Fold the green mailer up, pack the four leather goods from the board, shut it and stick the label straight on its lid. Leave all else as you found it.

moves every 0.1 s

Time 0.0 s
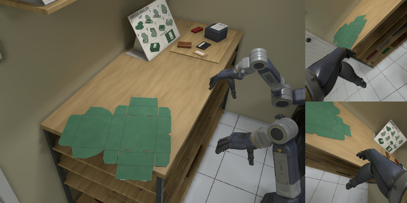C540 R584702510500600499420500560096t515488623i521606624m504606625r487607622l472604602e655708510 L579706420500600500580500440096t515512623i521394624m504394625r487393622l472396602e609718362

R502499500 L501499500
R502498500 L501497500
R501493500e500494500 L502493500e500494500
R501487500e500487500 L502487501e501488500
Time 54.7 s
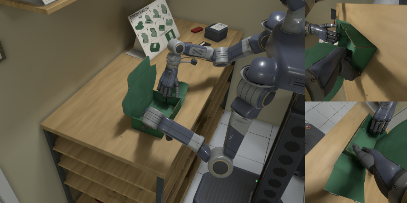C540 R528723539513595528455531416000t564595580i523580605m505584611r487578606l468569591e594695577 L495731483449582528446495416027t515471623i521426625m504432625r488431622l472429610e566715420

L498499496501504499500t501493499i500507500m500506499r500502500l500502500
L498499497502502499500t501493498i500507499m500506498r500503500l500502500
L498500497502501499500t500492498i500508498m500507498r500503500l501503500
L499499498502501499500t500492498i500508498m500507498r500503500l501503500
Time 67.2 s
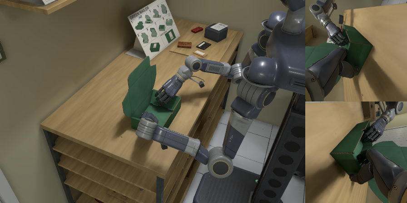C540 R516730531447582524460501408042t515518624i521578625m504571625r488569622l472570609e618714566 L493733481456581539443508418003t511458621i521439624m503441626r488441621l472440609e565715419

R502503503503496498500
R502502503502495498500t500504500i500496500m500497500r500498500l500498500
R502501504502495499500t500503500i500495500m500497500
R502500504501495500500t500503500r500497500
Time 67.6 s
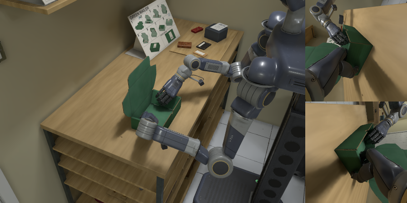C540 R517731532448582523465505406033t516525624i521577625m504570625r488569622l472571609e618713568 L493733481456581539443508418003t511458621i521439624m503441626r488441621l472440609e565715419

R502499504500496500500t500503500i500495500m500496500r500497500l501498500
R501499504499497500500t500504499i500494499m500496499l501498500
R501499503499498500500t500505499i500493499m500495499r500498500l500497500
Rt500505499i500493499m500495499r500498500l500497500
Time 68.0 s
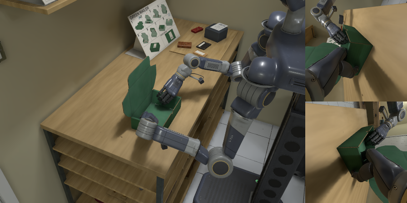C540 R518731533446582520471504404025t516530623i521573625m504567625r488565622l473568609e618713569 L493733481456581539443508418003t511458621i521439624m503441626r488441621l472440609e565715419

Rt500505499i500493499
R500500500t500506499i500493499m500495499r500498500l500498500 L500500500500500500500
Rt500507498i500493499r500498500
Rt500508498i500492499m500495499l500498500
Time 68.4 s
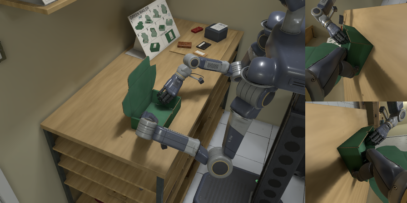C540 R518731533447582520471504404020t516532623i521570625m504564625r488563622l472565609e618713569 L493732481456581539443508418004t512458621i521439624m503440626r488441621l472440609e565715419

Rt501510497i500492498m500495498r500498500
Rt501511497i500491498m501494498l500498500
Rt501512496i500490498m501493498
R500500500t501513496 L500506500
R500500500500499501500t501515495i500489497r500499500 L499511499499499499500
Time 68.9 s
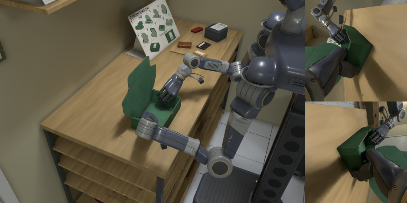C540 R518731533446582520471504404018t516533623i521569625m504564626r488561622l472562609e618713569 L493733481456581539443508418003t512458621i521439624m503440626r488441621l472440609e565715419

R500500501499499501500t501516494i500488497m500492497l500499500 L499512499498499498500
R500501502498500500500t501518494 L499512500
R500501502497500500500i499487497m500491497
R500500502496500501500t501519493i499486496
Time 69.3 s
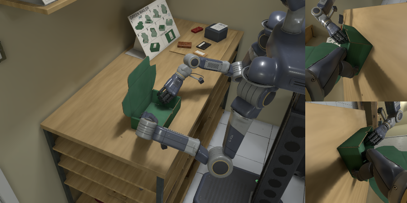C540 R518731533445582517472501404017t516534623i521569625m504564626r488560621l472562609e619714569 L493733481456581538443508418003t511458621i521439624m503440626r488440621l471440609e565715419

R500500502495500501500t502520492i500485496m500490496r499499500
R500500502494500501500t502521492i500484496m501489496l500499500
R500500502494500502500i500483495m501488495
R500500502493500502500t503522491i499483495r500499500
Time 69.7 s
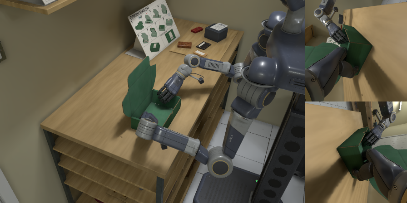C540 R518731534443582510472492404016t515535623i521569625m504564626r487560622l472561609e622715567 L493733481456581538443508418003t511458621i521439624m503440626r488440621l471440609e565715419

R500500503493500502500t503523491i499483495m500487495r501495498
R500500502493500502500t503524490i499483495m500487495
R500500502494500502500
R500500502494501502500t504523490m501488495l500498500
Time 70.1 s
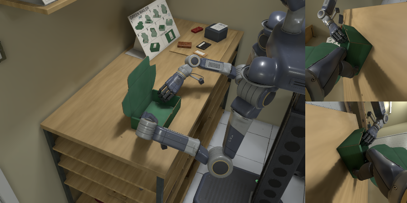C540 R518731534441580502473482405009t514538622i521563624m503561625r487560621l472561609e625716565 L493733481456581538443508418003t511458621i521439624m503440626r488440621l471440609e565715419

R500500501495501501500
hold
R499500500499500500500t505522491m500490496r501495498l501496499
hold
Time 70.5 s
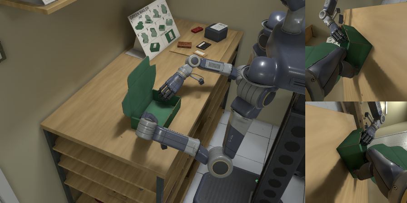C540 R518731535440580499473479406004t515539622i520559623m504558625r488559621l472561610e626717564 L493733481456581538443508418003t511458621i521439624m503440626r488440621l471440609e565715419

Ri500493498
hold
Rt505522490
hold
R500500499
R499500498
hold
Rl500496499
hold
Rt505522490
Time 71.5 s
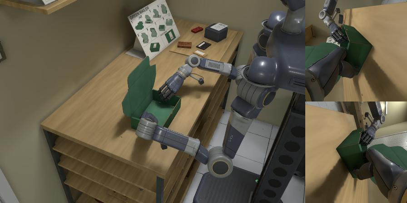C540 R518731535440580499473479406004t515539622i521559624m503558625r488559621l472561609e625717565 L493733481456581538443508418003t511458621i521439624m503440626r488440621l471440609e565715419

R499503498
R499512498r500496499
R500518498
R499518498t504522490i500490496r500497499l501497499
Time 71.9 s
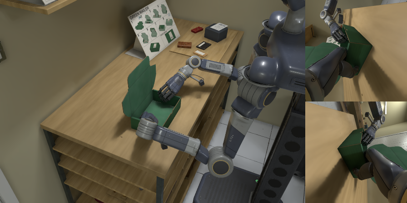C540 R519732535438579499473478406003t513540621i521559624m503558625r488559622l471562610e627717563 L493733481456581538443508418003t511458621i521439624m503440626r488440621l471440609e565715419

R498516498499500498500
hold
hold
Rl502497499
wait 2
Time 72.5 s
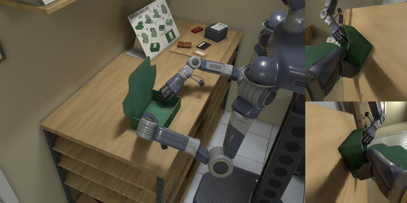C540 R519732535438579499472477407003t512540621i521559624m503558625r487560621l471562609e627718563 L493733481456581538443508418003t511458621i520439624m503440626r488440621l471440609e565715419

R503514510 L504510512
R509512524 L510509526
R515507539l502498500 L516505541
R520503546 L520502548
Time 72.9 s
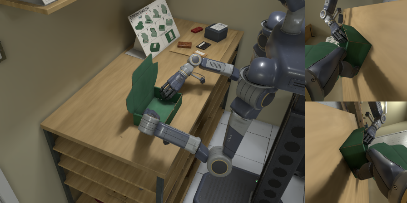C540 R522733544440580500472478407004t512540622i522559624m503558625r487560621l472563609e630718562 L496734490457582537444508418003t513458622i521439624m503441626r488441621l472441609e566716422

R522501550e512497507 L522501551
R521498549 L522499550
R520497546t505522490r500497499l499498499 L521498547t503479490e494500509
R518496539 L518498540e492499507
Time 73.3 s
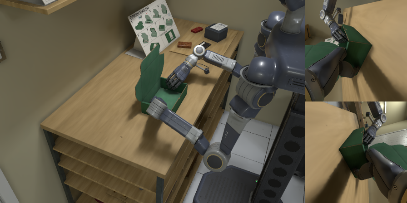C540 R531733565440580500472478407004t513539622i522559624m503558625r487560621l472562609e634717566 L505734511457583537444507418003t514458622i521439624m503441626r488441621l472441609e565717427

R511496522 L512498523
R504498507499500500500
L502500500
hold
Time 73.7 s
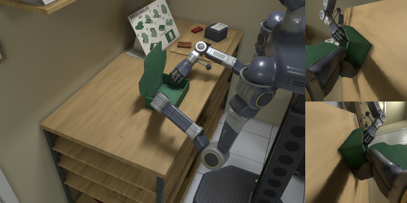C540 R533732571440580499472478407004t513539622i522558624m503558625r487560622l471562609e635716568 L508733517457582537444508418003t514458622i521439624m503441626r488441621l472441609e564717429

Lt502479490
hold
B500497500
R501499498 B500490500
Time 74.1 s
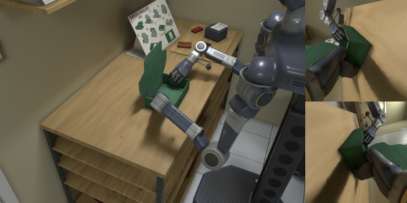C540 R534732571440580500472478407004t513539622i522558624m503558625r487560622l471562609e635716568 L508733517457582537444508418003t514458622i521439624m503441626r488441621l472441609e564717429

B500479500
Lt501479490 B500467500
B501456500
B501448500
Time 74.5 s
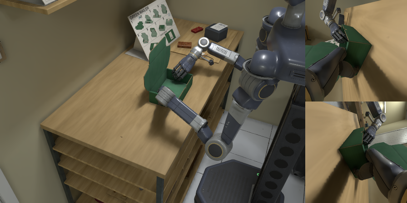C540 R539732583440580500472479406004t513539622i522558624m503558625r487560622l471562609e641716580 L513733529457582537444508418003t513458622i521439624m503441626r488441621l472441609e570717441

B501442500
B500438500
B501435500
Lt500479490 B501435500
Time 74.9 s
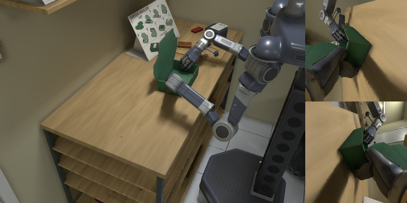C540 R552732611440580500472478407004t513539622i522558624m503558625r487560622l471562609e652716604 L526733557457582537444508418003t513458622i521439624m503441626r488441621l472441609e581717465

B501437500
B500441500
B500446500
B500454500
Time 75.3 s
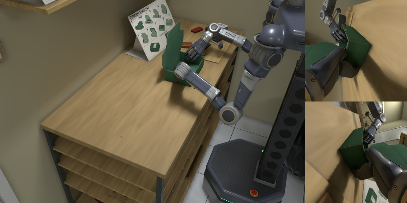C540 R562732632440580499472478407004t513539622i522558624m503558625r487560622l471562609e663716628 L536733578457583537444508418003t513458622i521439624m503441626r488441621l472441609e592717489

Rt504523489i499491497m501492496r501496499 L500500498 B501463500
B501473500
B500485500
Lt499479489
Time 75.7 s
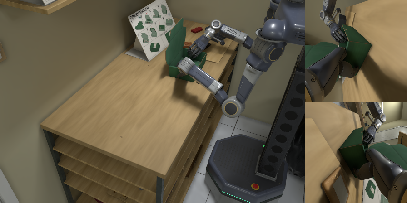C540 R567732643440580499472478407004t512539622i521558624m504558625r488559622l471562609e668716639 L541734589457583537444507418003t513458622i521439624m503441626r488441621l472441609e598717500

hold
Lt498482492i500509497
Lt499479490i500511496l501500500
hold
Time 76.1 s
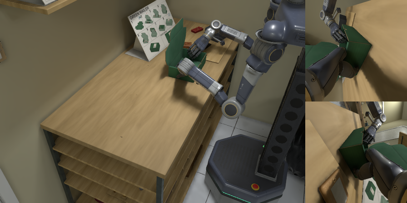C540 R567732642440580500472478407004t512539622i521558624m504558625r488559622l471562609e668716639 L541734588457582537444508418004t512459622i521439624m503441626r488441621l472440609e597717500

hold
hold
R501499498
hold
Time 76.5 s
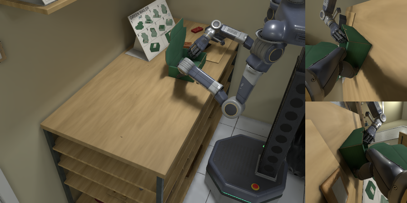C540 R567732642440580500472478407004t512539622i521558624m504558625r488559622l471562609e669716639 L541734588457582537444508418004t512459622i521439624m503441626r488441621l473440609e598717500

hold
R501499500500500500500t502515494i499495498m501495498r500498499l500499500 L501499500t499487495i500506498m501506498r500502499l499500500
R501498500t500503499i500499500m500499500r500499500l500499500 L501498500t500498500i500501500m500501500r500501500l499500500
Rt500499500i500501500m500501500r500501500l500501500 Lt500501500i500499500m500499500r500499500l500499500
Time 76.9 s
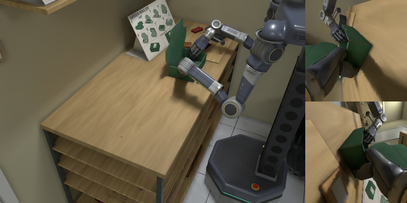C540 R567732642440580500472479406006t512538622i521559624m504559626r488560622l472562609e669716639 L541733589457582537444508418006t513460622i521438624m503440626r488441622l472440609e597717500

R501498499t500498500i500502500m500502500r500503500l500503500 L500498499t500502500i500498500m500498500r500497500l501497500
R501498499t500497500i500504500m500504500r500504500 L500498499t499503499i500497499m500496499r500496500l501496500
R501497500t500494500i500507500m500508499r500508500l500507500 L501498499t500508500i500493500m500492499r500492500l500491500
Rt502483501i500516501m500512499r500512500l500512500 L501498499t501519501i500483501m500488499r500487500l500488501
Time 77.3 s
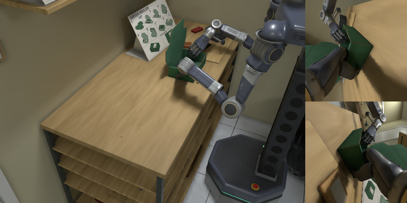C540 R567731642440580500472478407018t512532622i521566624m504565625r488567622l472569609e668716639 L541733588457582537444508418019t512466622i521432624m503433625r488434621l472433609e597717500

R501495499t502476502i500523501m500516500r500517500l500520500 L501494499t502518502i500486501m500487500r500490500l500487500
R506478497t502472502i500527501m500520501r500522500l500520499 L506477497t502513502i500494501r500491500l500490500
R510461496500502500500t501473501i500525500m500523501r500522501l500519496 L510460494i500501500m501496500
R510464502497510498500t501483500m500521500r500518499l501513495 L506457490501497498500
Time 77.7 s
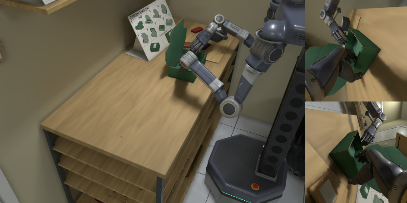C540 R569722641440580500471478407075t514502625i521596626m504588626r488590623l472592608e669716641 L543723587457582537444508418045t515483624i521422625m503423625r487423622l472421609e595716499

R508477509493519496500t501489499i500505500m500515499r500513499l501508496 L501464488503494494500i500501500
R507488514492524495500i500501500m500508499 L497477487506490490500
R508492516492524494500l500502500 L495489487508486486500
R509494518492524494500t500499500 L496496486508483484500
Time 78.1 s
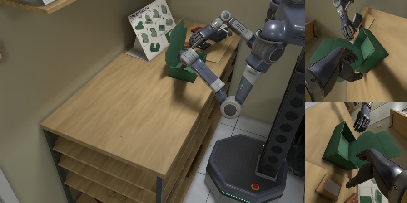C540 R573715648449586510438472427096t515491624i521602625m504603625r488603622l472601604e671717636 L542713581465586538462524411045t515483624i521423625m504423625r487422621l472420609e595716498

R509495518493524495500 L497499486508483484500
R509496519493524495500i500501500l500502499e505503493 L496501486509483485500
R509497519492524495500 L496503486509483485500
R509497519492524495500 L496504487508484484500
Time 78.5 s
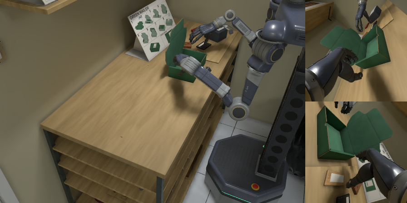C540 R577714657461591516414470458096t515491624i521602625m504603625r488603622l472602603e672719633 L541714575476588542494542409045t515483624i521423625m504423625r487422621l472420609e604719500

R509497519492524494500 L496505487508484484500
R509497518493524494500 L496506487508483485500
R509498519493524495500 L497505487508484486500
R509498519492524495500 L499503492505490491500
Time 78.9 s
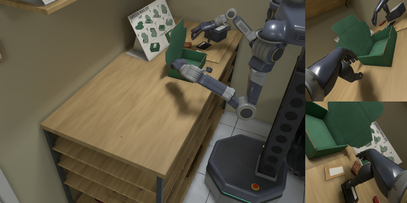C540 R582713665475595516403475495096t515491624i521602625m504603625r488603622l472603603e672719632 L539716570485587548525550417045t515483624i521423625m504423625r487422621l472420609e614722504

R509498519492524494500
R509499520493524494500
R508499520493524495500
R509499520492524495500
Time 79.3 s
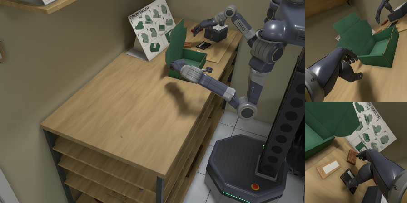C540 R586713674488599511407485533096t515491624i521602625m504603625r488603622l472603603e669718636 L539716570485587548526550417045t515483624i521423625m504423625r487422621l472420609e615722505

R509498520492524495500
R509498520493523494500e492490519
R509500519493522495500e493490518
R506504511496514497500
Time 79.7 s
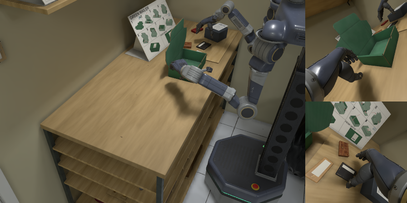C540 R589713682497600502420496560096t515491624i521602625m504603625r488603622l472603603e666714643 L539716570485587548526550417045t515483624i521423625m504423625r487422621l472420609e615722505

R502507503
R500505499
hold
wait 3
R502499499
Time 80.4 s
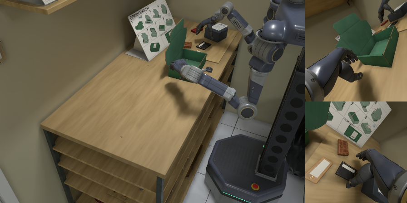C540 R590715682498600502423498564096t515491624i521602625m504603625r488603622l472603603e666715643 L539716570485587548526550417045t515483624i521423625m504423625r487422621l472420609e615722505

L501499499
R502499500
L501499499
hold
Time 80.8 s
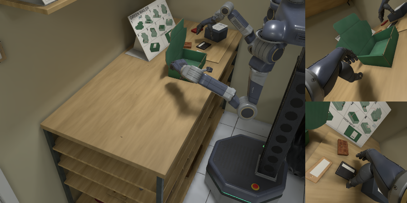C540 R590715683498600502423498564096t515491624i521602625m504603625r488603622l472603603e666715642 L539716570485587548526550417045t515483624i521423625m504423625r487422621l472420609e615722505

R501499499
R501502499t500506501i500498500m500496500r500496500l500497502
R502514500i500497500m500495500
R502528501t500505500m500495500r500495500l500497502
R502536500t500503500i500502499m500495500r500495500l500498501
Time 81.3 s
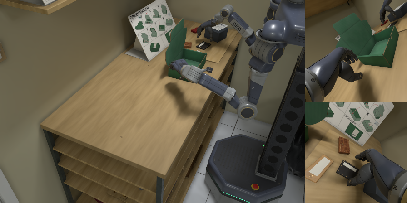C540 R591722683499600502423498564085t515497625i521595627m504598625r488599622l473600605e668717638 L539716570485587548526550417045t515483624i521423625m504423625r487422621l472420609e615722505

R501537499500500500500t500503500i500504498m500495500r500495500l500497502
R501527499t500504500m500495500r500495500l500495502
R501515499i500509498m500495500r500495500
R501506500t500503500m500495500r500495500l500499501
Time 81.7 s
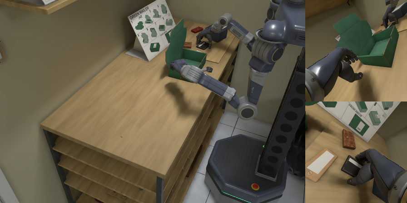C540 R591734683499600501423498564078t515501625i521597627m504592625r488592622l473594607e670720630 L539716570485587548526550417045t515483624i521423625m504423625r487422621l472420609e615722505

Rt500504500m500495500r500495500l500493502
Rm500495500r500495500l500490502
Rm500495500r500495500l500494501
Rt500505500m500495500r500495500l499501499
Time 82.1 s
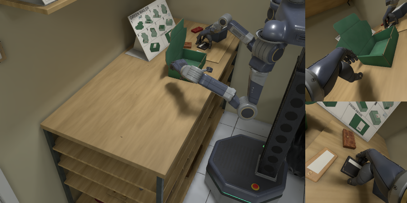C540 R591734683499600501423498564077t516501624i521602626m504586625r488586622l474582611e670720630 L539716570485587548526550417045t515483624i521423625m504423625r487422621l472420609e615722505

Rm500495500r500495500l499504498
Rm500495500r500495500l499504498
Rt500506500m500495500r500495500
Rt500506500m500495500r500495500l499503498
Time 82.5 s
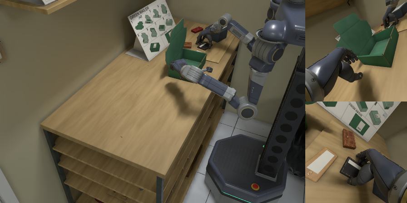C540 R591734683499600501423498564074t516502624i521602626m504581625r488580622l474583611e670720630 L539716570485587548526550417045t515483624i521423625m504423625r487422621l472420609e615722505

Rt500503501m500499500r500507500l499508498
R501499499t500510501i500498501m500499500
R501487500t500517500i500495501m500497499
R500473499500498500500t500520499i500493502m500494499l499501500
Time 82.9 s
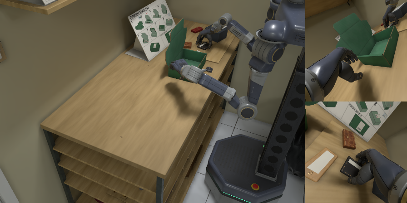C540 R591732683499600501423498564069t516506625i521599626m504583626r488586622l473590609e669720631 L539716570485587548526550417045t515483624i521423625m504423625r487422621l472420609e615722505

R499466490500488500500t499515499m501491498r500499500
R498467480500476500500i500495501m501486498r500498500e500491523
R496474472500471500500e501492519
R493482465500470500500r500498500e499493514
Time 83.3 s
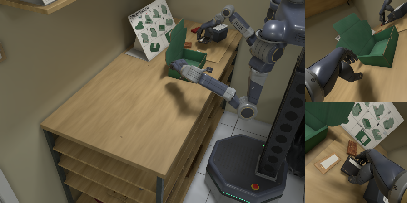C540 R589719676499600501408498539064t516509625i521592628m504584626r488585622l472589609e669716640 L539716570485587548526550417045t515483624i521423625m504423625r487422621l472420609e615722505

R490488461499469500500r500498500
R489491461499470500500
R487493461499470500500
R486495461499470500500
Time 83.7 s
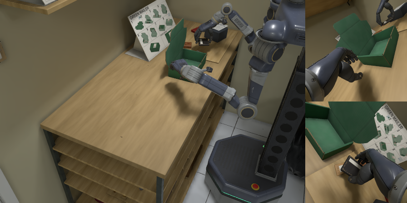C540 R584715659498600500400498494064t516509625i521592628m504584626r488584622l472589609e666713645 L539716570485587548526550417045t515483624i521423625m504423625r487422621l472420609e615722505

R484496462500470500500
R482497463500470500500
R481498464499470500500
R480499465499470500500t498514499m501486497
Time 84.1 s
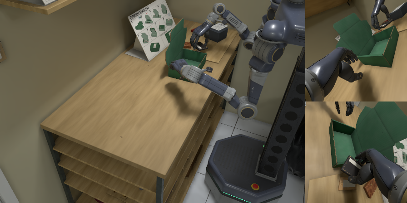C540 R577713645499600500411499455064t516509625i521592628m504584626r488584622l472589609e658709651 L539716570485587548526550417045t515483624i521423625m504423625r487422621l472420609e615722505

R478499466499470500500
R475499467499471501500
R473499469500471501500e463477509
R474499473500472500500
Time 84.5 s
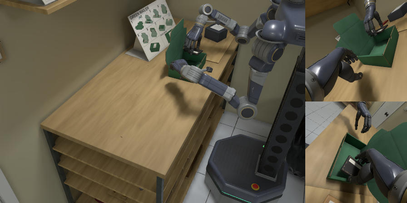C540 R567713630499600498440498420064t516509625i521592628m504584626r488584622l472589609e643700655 L539716570485587548526550417045t515483624i521423625m504423625r487422621l472420609e615722505

R484499484500483500500
R496499494
hold
hold
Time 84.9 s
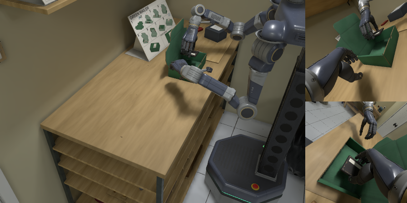C540 R561713624500600499458498409064t516509625i521592628m504584626r488584622l472589609e637696656 L539716570485587548526550417045t515483624i521423625m504423625r487422621l472420609e615722505

hold
R500500500
R500510500
R501527500
